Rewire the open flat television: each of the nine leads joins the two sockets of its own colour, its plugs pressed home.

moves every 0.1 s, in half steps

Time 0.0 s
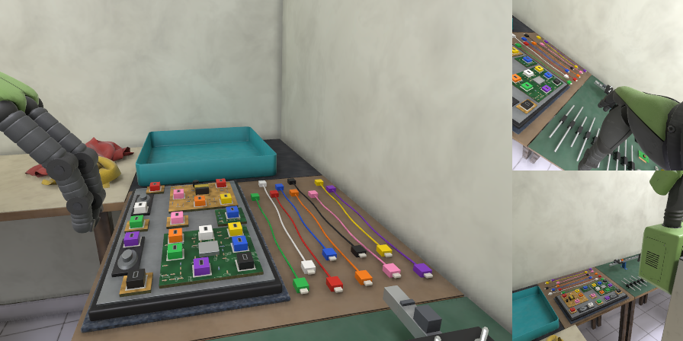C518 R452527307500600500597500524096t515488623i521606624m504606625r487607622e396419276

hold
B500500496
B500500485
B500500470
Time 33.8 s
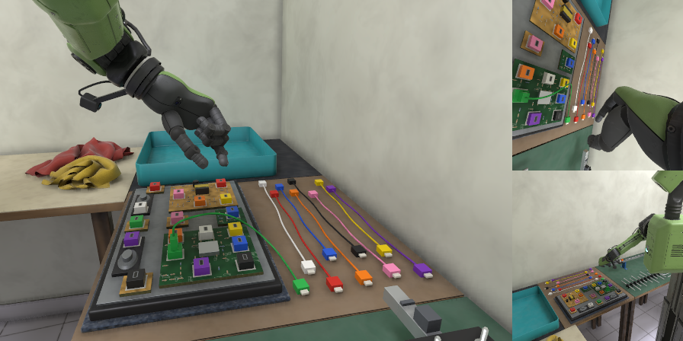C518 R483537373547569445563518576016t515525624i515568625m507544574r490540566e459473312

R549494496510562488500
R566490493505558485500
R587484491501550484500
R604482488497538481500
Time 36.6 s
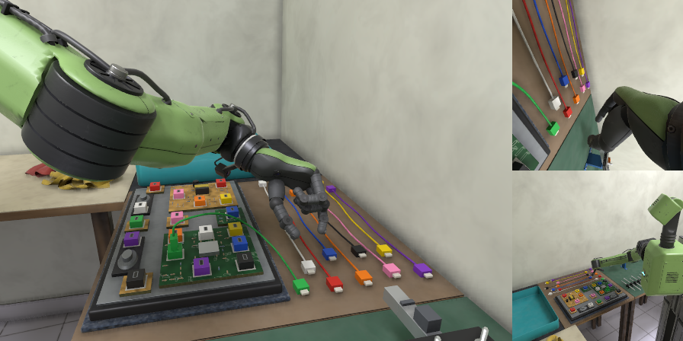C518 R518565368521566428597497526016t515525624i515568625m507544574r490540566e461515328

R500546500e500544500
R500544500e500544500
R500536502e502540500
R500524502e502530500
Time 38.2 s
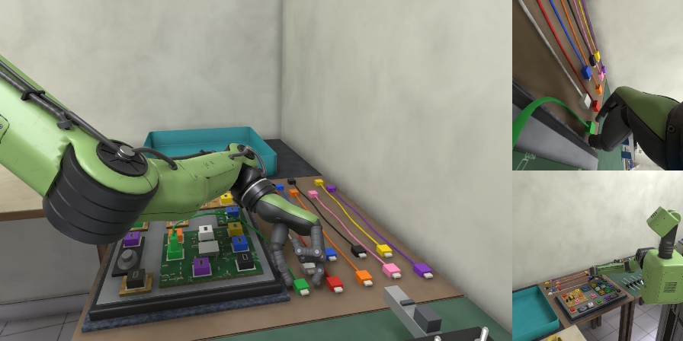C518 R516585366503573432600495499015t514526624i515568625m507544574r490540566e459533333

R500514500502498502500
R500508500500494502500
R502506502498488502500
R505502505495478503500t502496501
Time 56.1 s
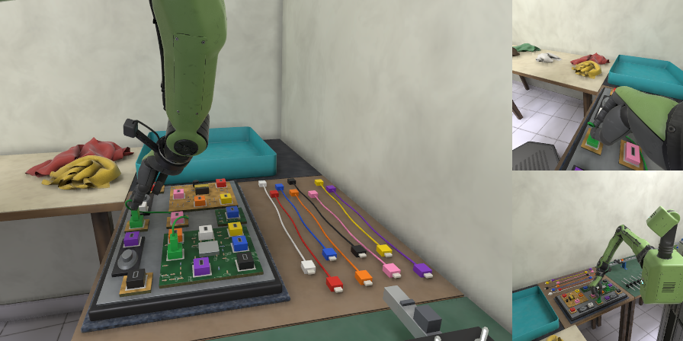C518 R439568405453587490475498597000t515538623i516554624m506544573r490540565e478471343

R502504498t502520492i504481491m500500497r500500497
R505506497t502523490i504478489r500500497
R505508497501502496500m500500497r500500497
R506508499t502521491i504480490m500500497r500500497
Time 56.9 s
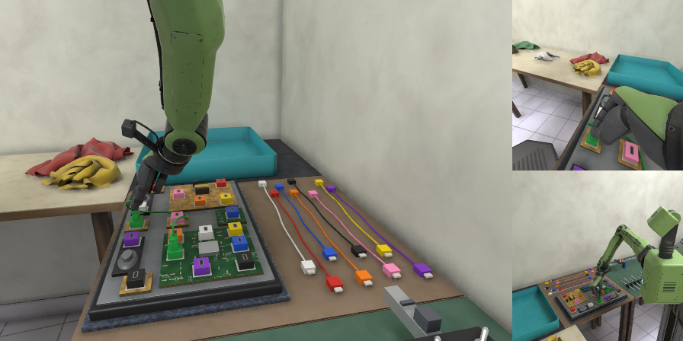C518 R439569405455589490476498597000t518539623i519554624m506544566r490542558e478471344

Rt500514495i502486495m500500497r500501498
R501510496t499513495m500501498
Rr500501499
Rt500513495i502488495
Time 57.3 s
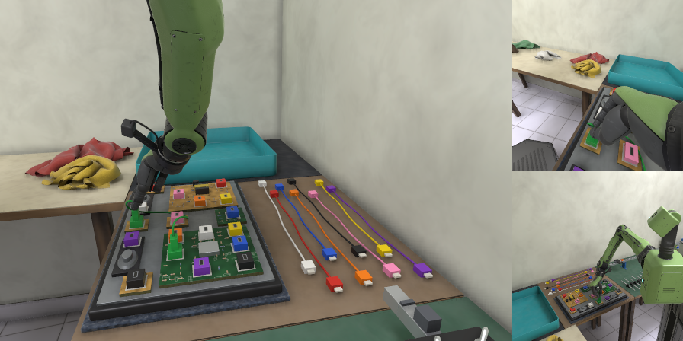C518 R439568405455589490475498597000t516538623i517552624m506545563r490543556e478471344

Rt501512496i502490496
R503508496t500506498i501496498m500500502r500499502
R503504496500500500500t499495500i499507500m500497505r500498506
R500502498500498502500t499488501i498514501m500499509r500497507
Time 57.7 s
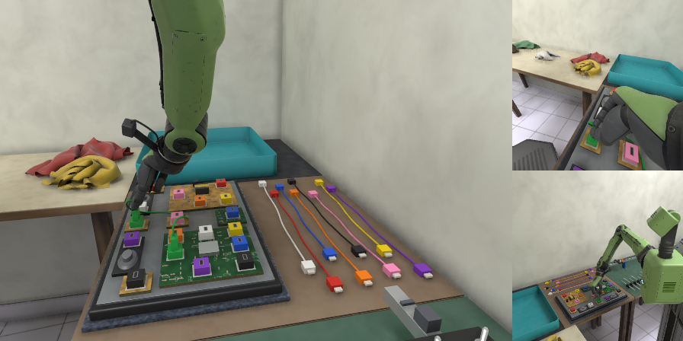C518 R439569405455588489475499597000t517538623i517556624m506543567r490541560e478471344

R500496500501496504500t499486501i498515501r500498507
R506478503501488508500t499488501m500500505r500500505
R513460506502482513500t499495501m500500502
R521452508503484515500t500499500i500501500m500500502
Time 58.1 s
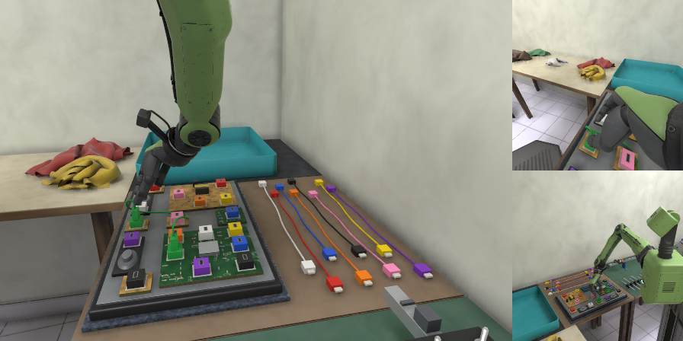C518 R441563406450585486466495594017t515524624i515569625m507543573r490540566e478469346

R526452504505488517500t500501500
R529450499505490517500
R535450496505494517500
R564454495504508521500
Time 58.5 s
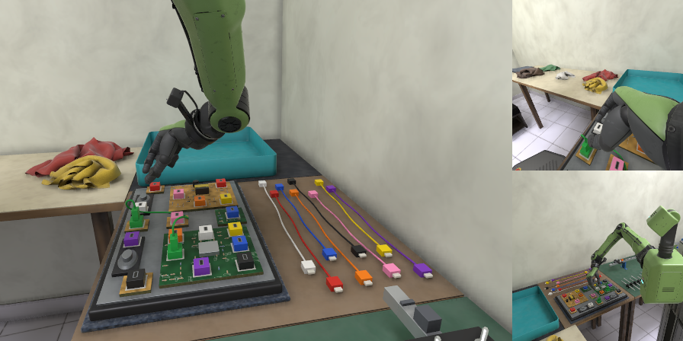C518 R448552406440578486462487592016t515525624i515569625m507544574r490540566e478467344

R595460490502524523500
R614484486495538517500
R619508484486546510500
R617524484481552505500
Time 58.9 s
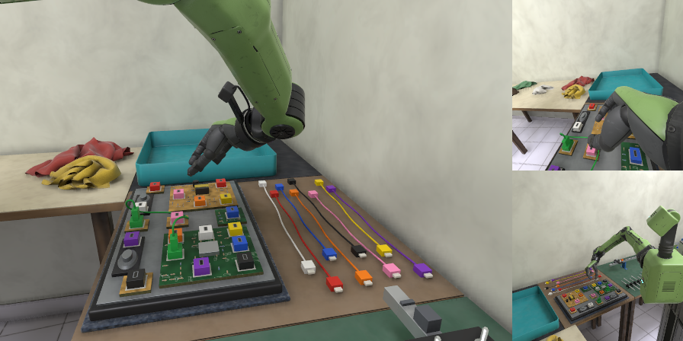C518 R469549404430571500487488598016t515525624i515569625m507544574r490540566e477475334

R614530486479558502500
R614534486481562503500
R615536484484566501500
R614538486482566497500
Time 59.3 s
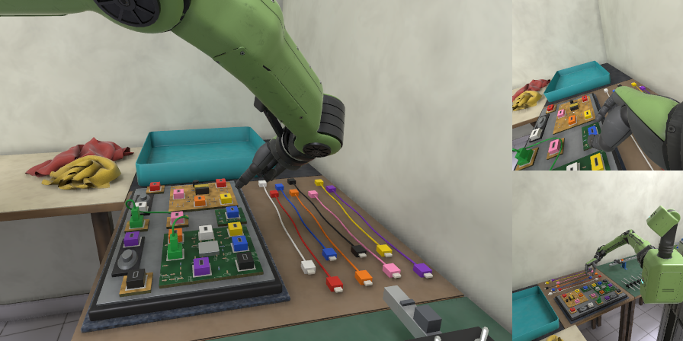C518 R494555402433571522532501595016t515525624i515569625m507544574r490540566e476481329

R612538489479564492500
R597542503478560484500
R579544514480556474500
R554536516486544473500
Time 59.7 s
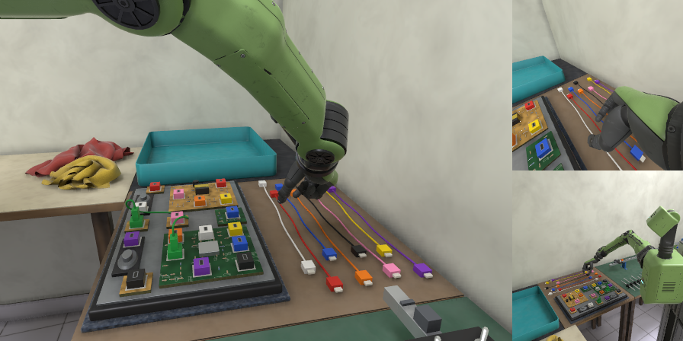C518 R517565402457582538573507568016t515525624i515569625m507544574r490540566e476482329

R537524511490532478500
R527520507493526481500
R523516506493524481500
R522512504495526483500
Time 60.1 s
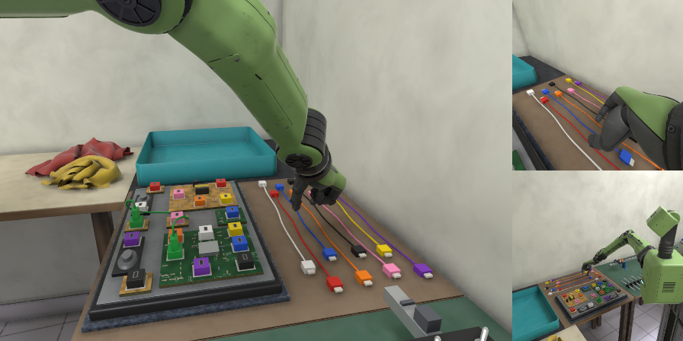C518 R524569404477589540586499552016t515525624i515569625m507544574r490540566e477481329

R518508501495524483500
R515506497495524481500
R515502495497524481500
R516500491500524486500
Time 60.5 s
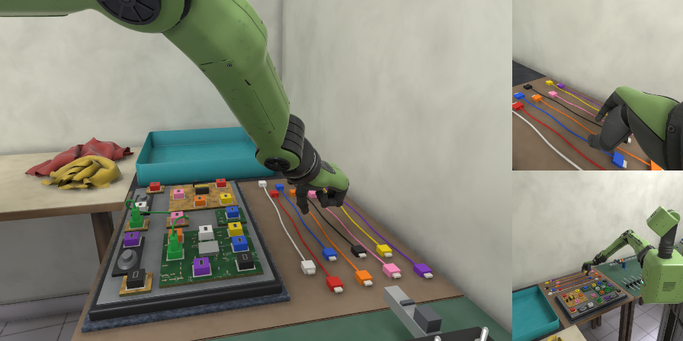C518 R528570403496592540593488536016t515525624i515569625m507544574r490540566e477481329

R519496487504524489500
R519496485504526489500
R519494483506526489500
R520496481511524496500
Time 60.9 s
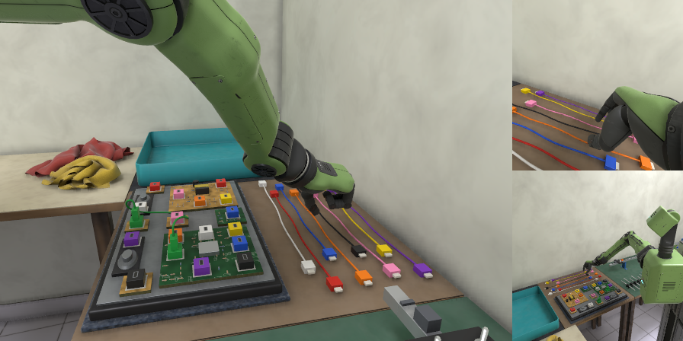C518 R533569400511589543597480517016t515525624i515569625m507544574r490540566e476484327

R524498478518524501500
R522504478522526504500
R520510479523526506500
R517522485534526512500
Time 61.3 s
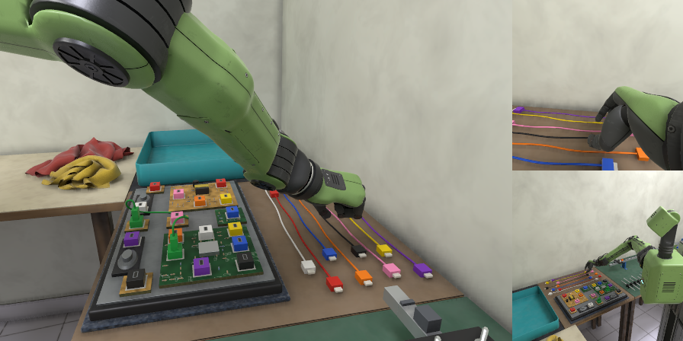C518 R538570395517582555598483495016t515525624i515569625m507544574r490540566e473492320

R514534492545528520500
R506540503545524520500
R500534510534516516500
R496520511519508509500
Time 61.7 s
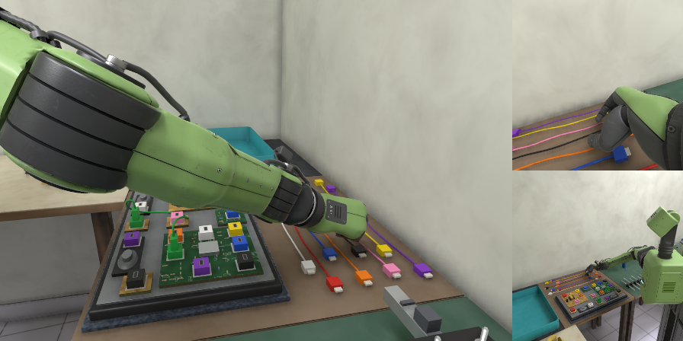C518 R539577396517566573598500478016t515525624i515569625m507544574r490540566e466512316

hold
hold
hold
R500500500500500500500 B500500501
R500500500 B500500509
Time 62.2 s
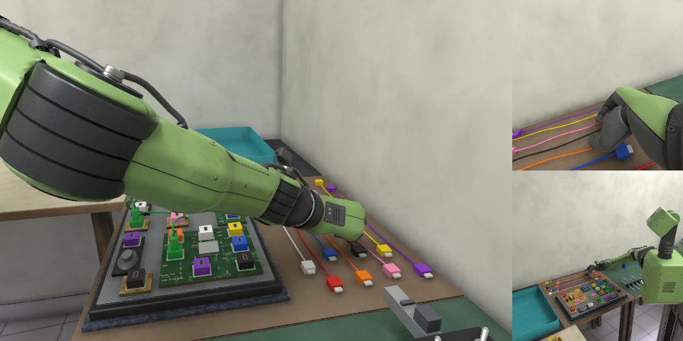C518 R538578397516565575597502477016t515525624i515569625m507544574r490540566e465514316

B500500524
R500500502 B500500541
R499500504 B500500555
R497500504 B500500564
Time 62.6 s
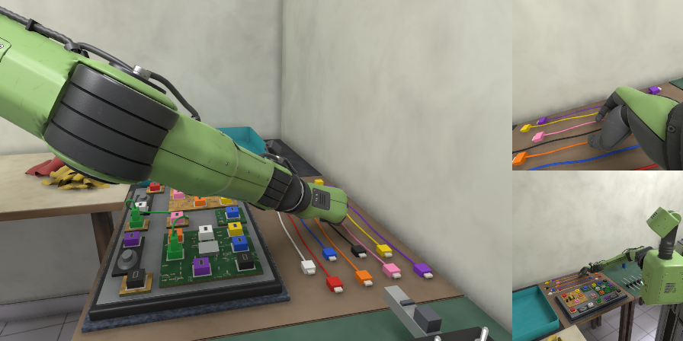C518 R532578418508564576599502488016t515525624i515569625m507544574r490540566e468514329

B500500568
R498500502 B500500567
B500500562
B500500553
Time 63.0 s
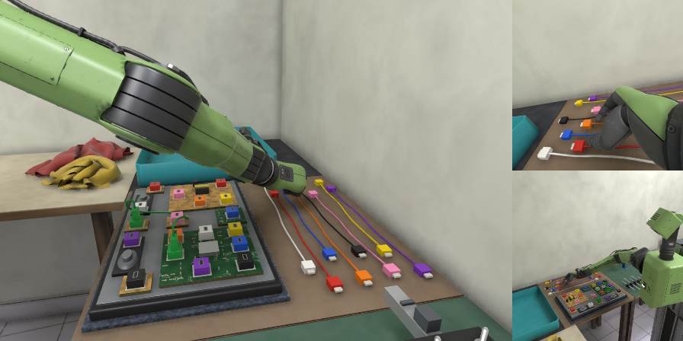C518 R514578453493564576600501508016t515525624i515569625m507544574r490540566e469515353

R500498498 B500500539
B500500523
R503498496
R505500497
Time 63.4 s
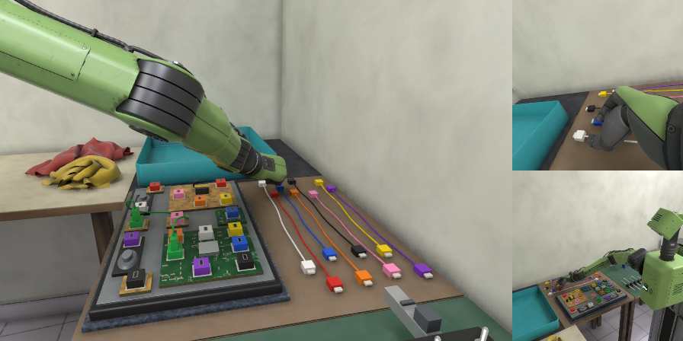C518 R505578466487565575599502516016t515525624i515569625m507544574r490540566e468514363

R502500498
hold
hold
R498508512501500496500
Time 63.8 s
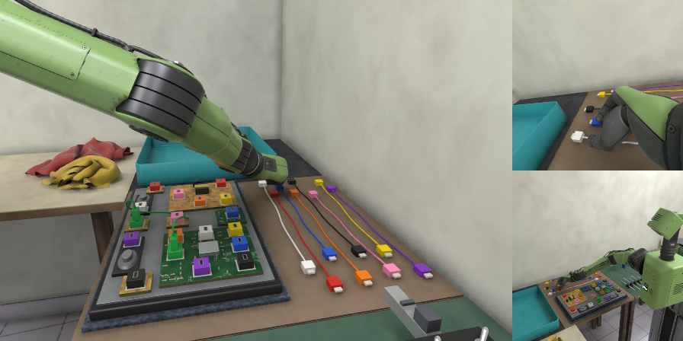C518 R506578465487565575599502516016t515525624i515569625m507544574r490540566e468514363

R496516526501502492500
R491524537501502492500
R490528543499504492500
R491528541497504493500
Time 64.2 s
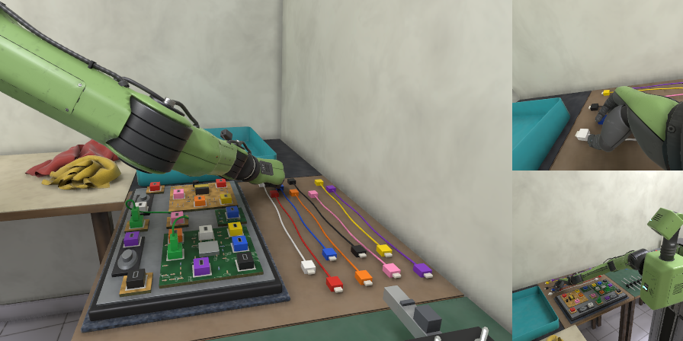C518 R504583472492565576599496514016t515525624i515569625m507544574r490540566e461528367

R492524533
R496518522
R498512512
R499506506
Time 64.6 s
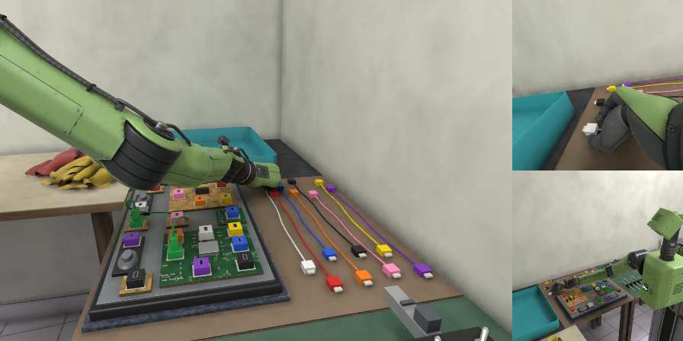C518 R503586477494565575599494513015t516526624i515569625m507544574r490540566e456534373

R502504502498500500500
hold
Rt498499501
Rt498502500i500497500
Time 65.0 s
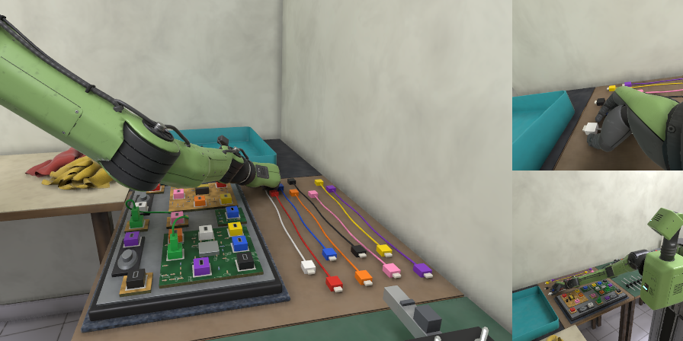C518 R503587477494566575599494513015t517526624i515569625m507544574r490541566e456535373

Rt498510500i500490500
Ri500490500
Rt498503500i500499500
Rt498507498i501494498m500500498r500500498
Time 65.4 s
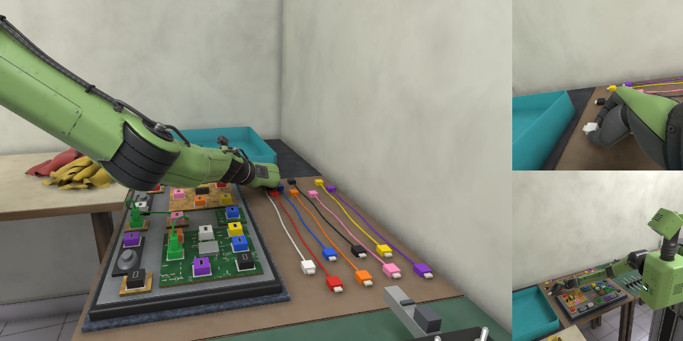C518 R503587478494566575599494513007t517531625i515563626m507544574r490541566e456535373

Rt499514495i502487495m500500497r500500497
Rt500518494i503484494
R502502500m500500497r500500497
Rt500518494i503484495m500500497r500500497
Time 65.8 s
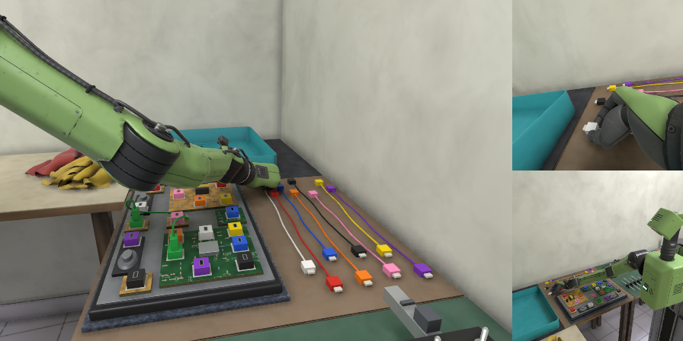C518 R503587478494566575599494513006t518532624i516561625m507544572r490541563e456535373

Rt499518494m500500497
Rm500500497r500500497
hold
Ri502483494m500500497r500501497
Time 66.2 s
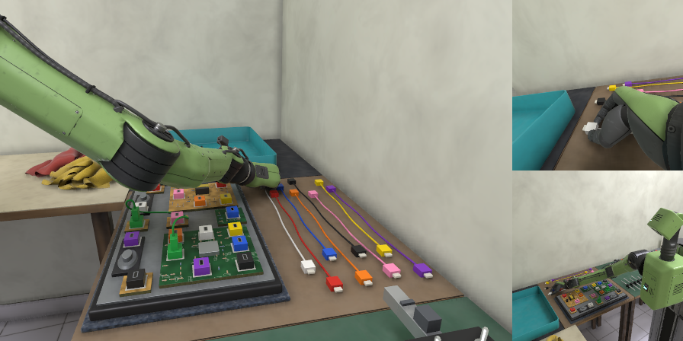C518 R503587478494566575599494513006t518532624i516562625m507544567r490541559e456535373

R502494500e500494502
R502482500m500500497r500501498e500482502
R502468500500500500500t501515495i502486495m500500497r500501498e500468500
R500454500t501509497i501492497m500501498e502458498
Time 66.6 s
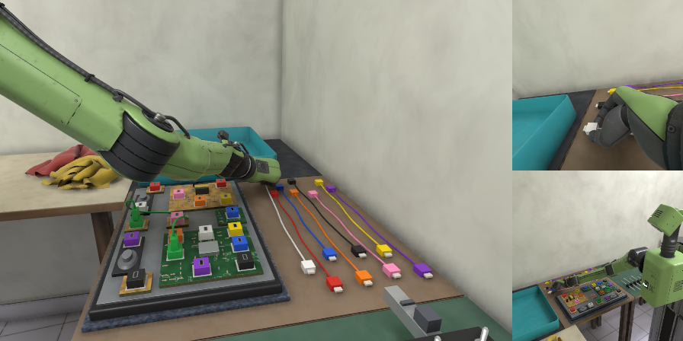C518 R503582478494566575599494513006t516532624i516562625m507544563r490542556e456531373

R500444500t501507498i501493498r500501499e505450497
R500444500e505450497
R500450500e502452498
R500454500e502454498
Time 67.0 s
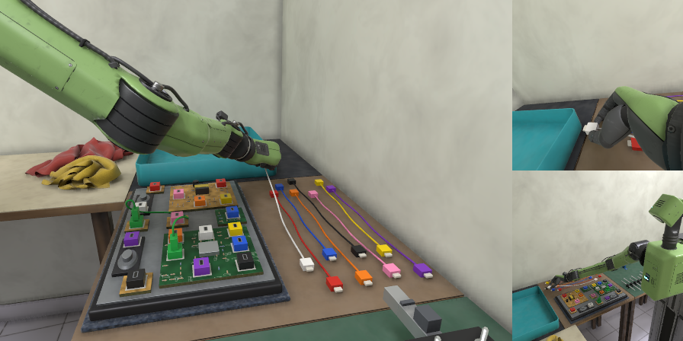C518 R503570478495566575599494513007t516532624i516563625m507545563r490543556e456520373

R500456500e500456500
R500454500e500456500
R500454500e500456500
R500454500e500456500
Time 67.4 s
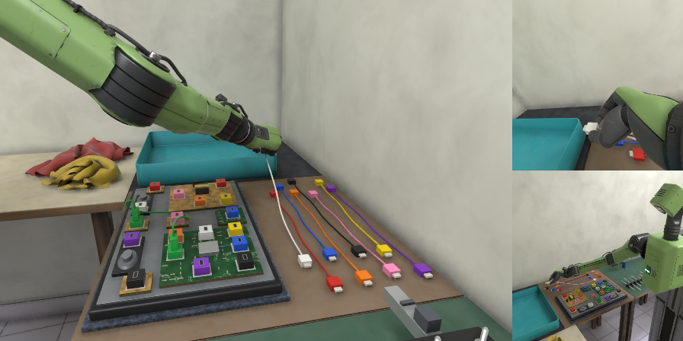C518 R503560478495566575599494513007t516532624i516563625m507545563r490543556e456510373

R500456500e500456500
R500454500e500456500
R500456500e500458502
R500466500e495462505
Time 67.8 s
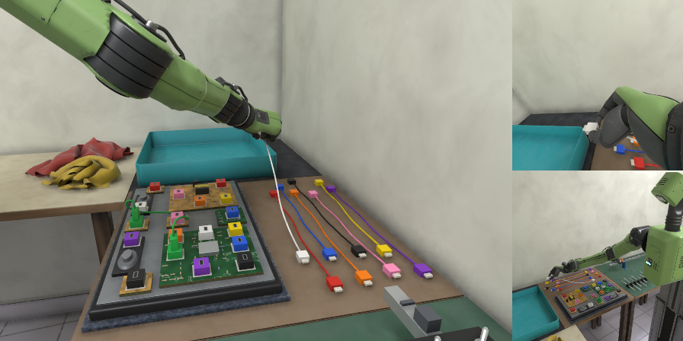C518 R503551478494566575599494513007t516532624i516563625m507545563r490543556e456500373

R500480500t502508498e495476505
hold
hold
hold
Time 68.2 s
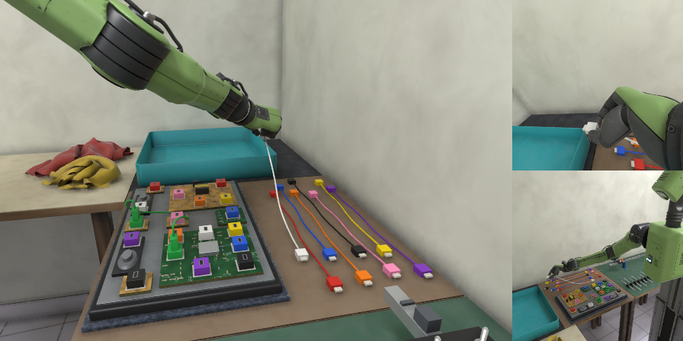C518 R503550478494566575599494513007t517532624i516563625m507545563r490543556e455497373

hold
hold
R498472498497492491500
R499448496495482481500
R488438488487470471500
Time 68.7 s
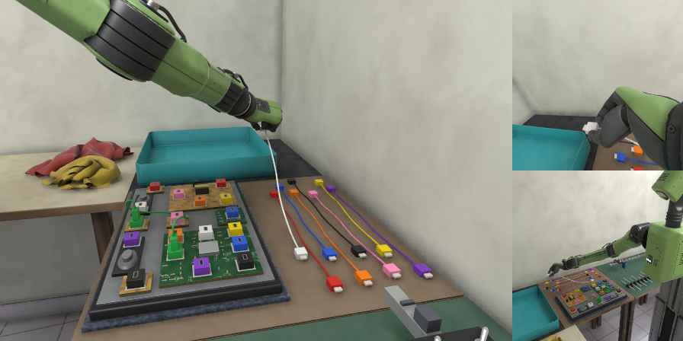C518 R503546478494567574598490517007t517532624i516563625m507545563r490543556e459493371

R475444479478462464500
R462460475470458460500
R452480473466460462500t501509497i501491497
R448498471465460466500t501508498
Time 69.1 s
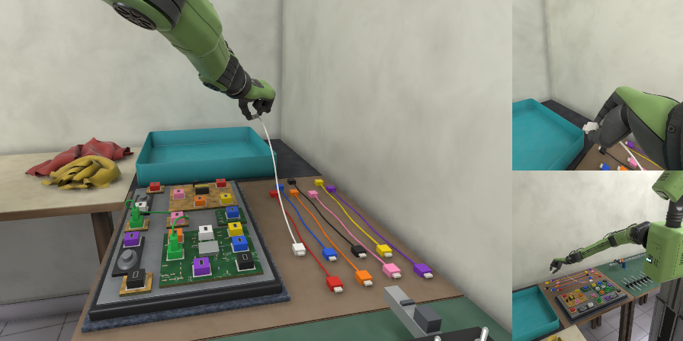C518 R498536472495581559584471546007t518532624i516563625m507545563r490543556e468477365

R447508466465460466500t500510497i501490497
R445514464463460465500t500512497i501488497
R443516464463460465500t500514496i502487496
R442520461465460466500t501516495i503485495
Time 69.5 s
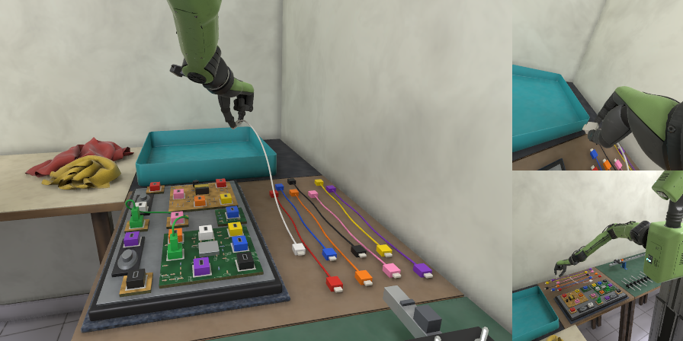C518 R485539463507594533553469579006t518532624i515562625m507545563r490543556e472464365

R440522459465458466500t501517494i503483494
R435526454467456468500
R428530449469456468500
R421534441472456473500
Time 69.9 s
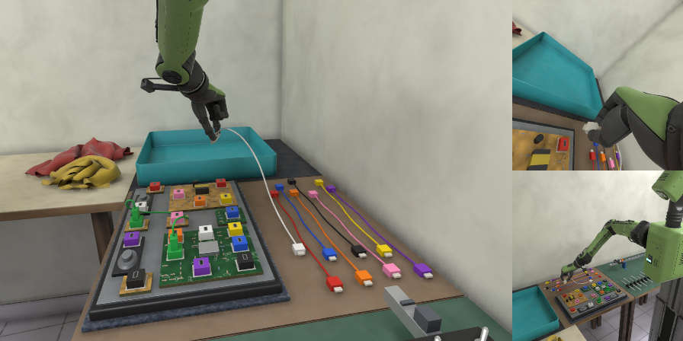C518 R474544455522596516522479595006t518533624i516562625m507545563r490543556e474458366

R414534434474456477500t500514496i502486495
R412536432479462482500t500516495i502484494
R412536432484468489500t501517494i503483494e482554442
R415536430489474496500t500515495i502486495e472566430
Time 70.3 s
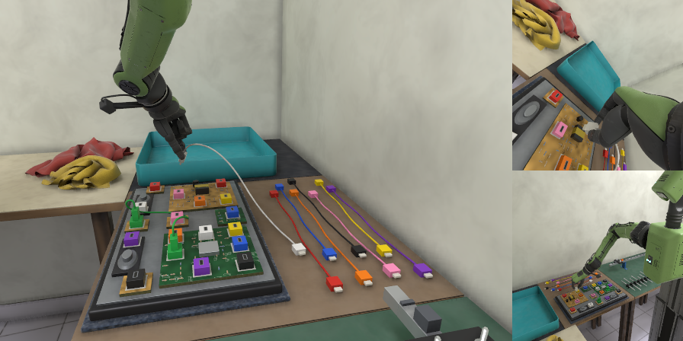C518 R453553438534594508488496599006t518532624i515562625m507545563r490543556e471467357

R418534433492480501500t500509498i501492498m500500499
R429536441495490505500t500507498i501493498
R442534451496498510500
R462530465496504510500
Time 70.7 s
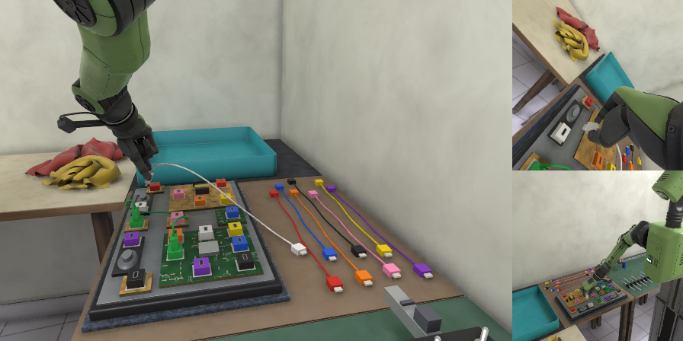C518 R438561426531595507479500598007t518532624i515562625m507545562r490543556e462482341

R476526475499508508500m500500501
R488518486499506506500
R495510493499504504500
R498504498
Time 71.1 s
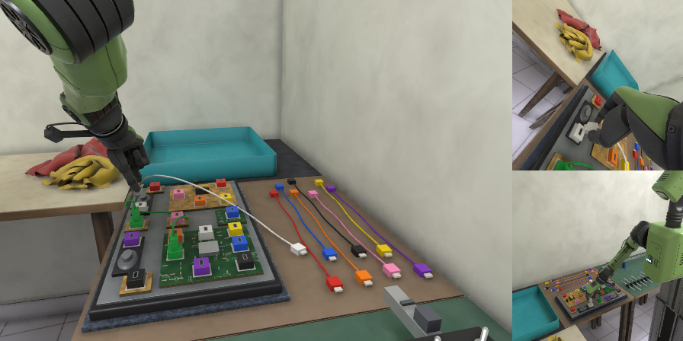C518 R434565422527596505483500599007t518532624i515562625m507545563r490543556e456488336

R498502500
hold
hold
hold
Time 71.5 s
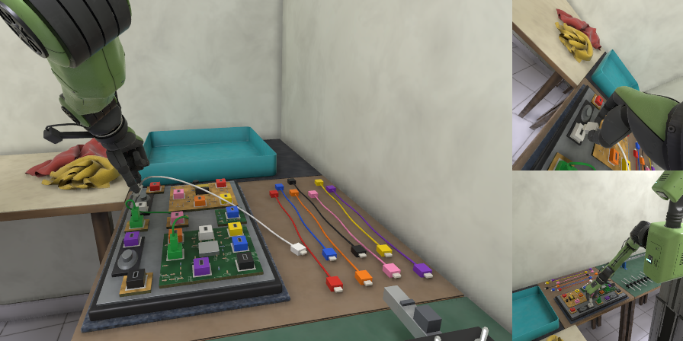C518 R434565422527596505484500599007t518532624i515562625m507545563r490543556e456488336

R506506501499494496500
R510512504499490492500
R510514504499492492500
R508514501
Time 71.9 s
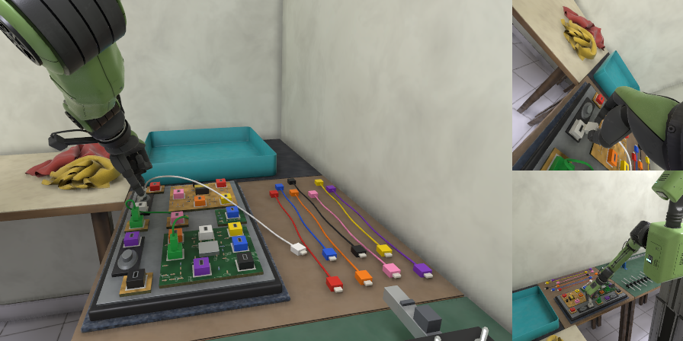C518 R436567423531595506479501598007t518532624i515562625m507545563r490543556e455490335

R504512501
R500512500
R500508500
R500506500500500500500
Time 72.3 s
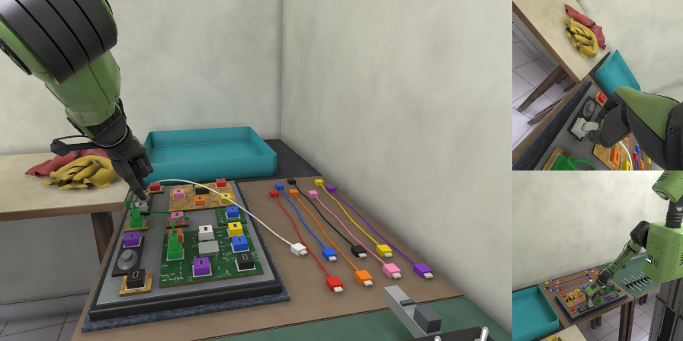C518 R436570423531595506478501598007t517532624i515562625m507545563r490543556e453492334

hold
R498504500
R496502499t500510497i501491497
R494502499t501511497i502489497
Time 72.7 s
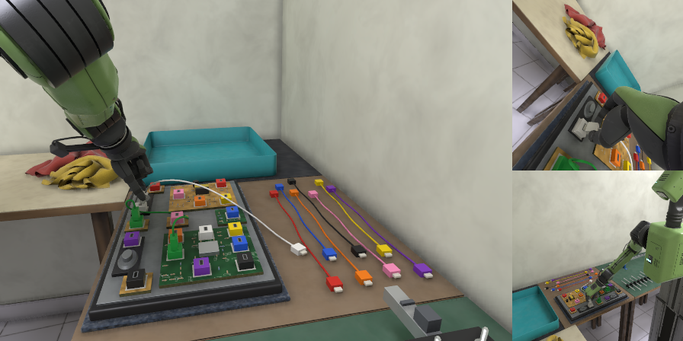C518 R436570422531595506478501598006t516532624i515562625m507545563r490543556e452493334

R494502499t502513496i502487496
R492502499t502515495i502485495
R490502496t503517495i503484495
R490502496t503517494i503483494
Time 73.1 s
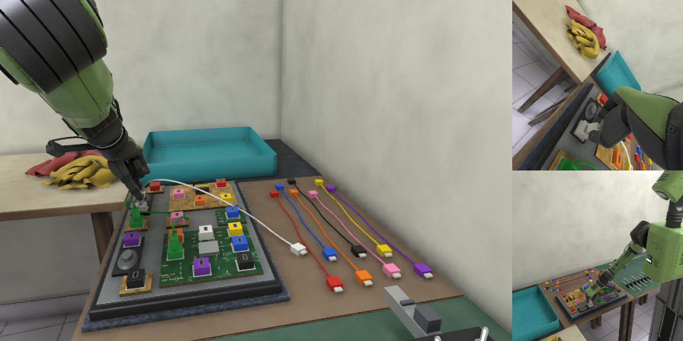C518 R434570422531595506478501598006t515533624i516562625m507545563r490543556e450494333

R490502498
R490504498
R490504498
hold
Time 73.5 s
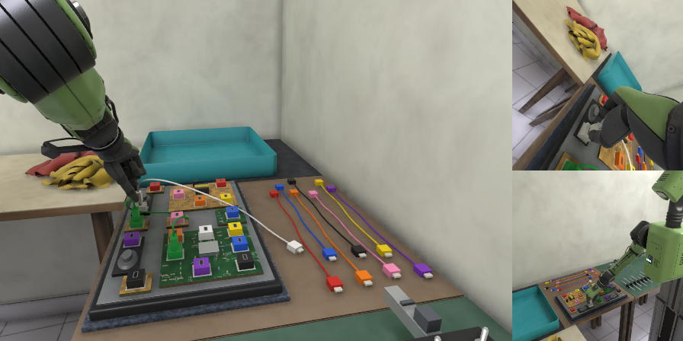C518 R432571422531595506478501598005t516533624i516562625m507545563r490543556e448496332

hold
R504500499
R506500499
hold
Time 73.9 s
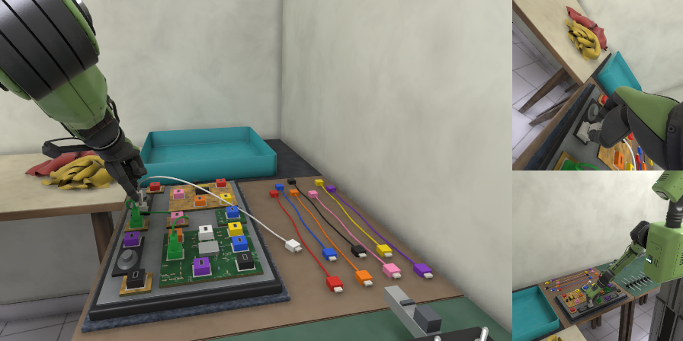C518 R433570422531595506478501598005t517533624i515562625m507545563r490543556e449495332

R502502500t502514496i502484495
Rt503516495i503483494
Rt502516495
hold
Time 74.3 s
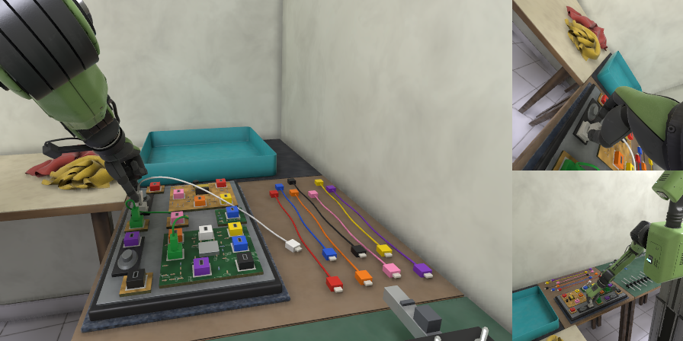C518 R433570422531595506478501598006t518533624i516562625m507545563r490543556e449495332

hold
hold
hold
hold
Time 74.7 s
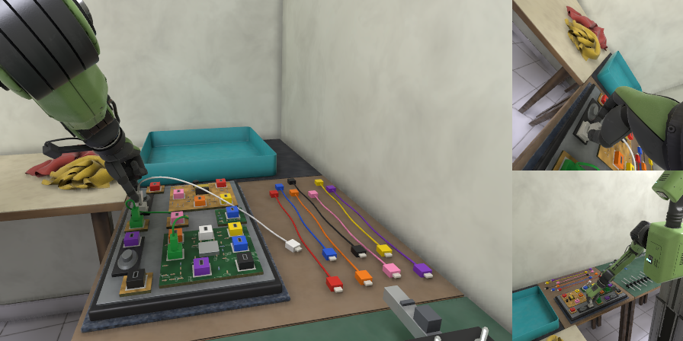C518 R433570422531595506478501598006t518533624i516562625m507545563r490543556e449495332

hold
hold
hold
hold
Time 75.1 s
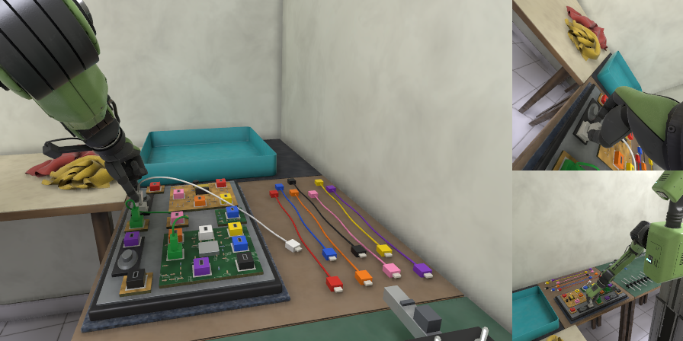C518 R433570422531595506478501598006t518533624i516562625m507545563r490543556e449495332

hold
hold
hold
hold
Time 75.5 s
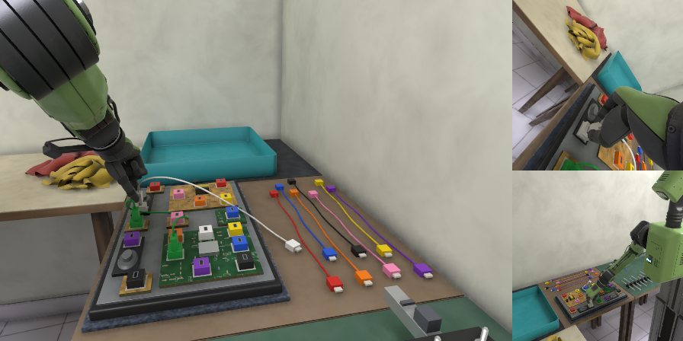C518 R433571422531595506478501598006t518533624i516562625m507545563r490543556e449495332

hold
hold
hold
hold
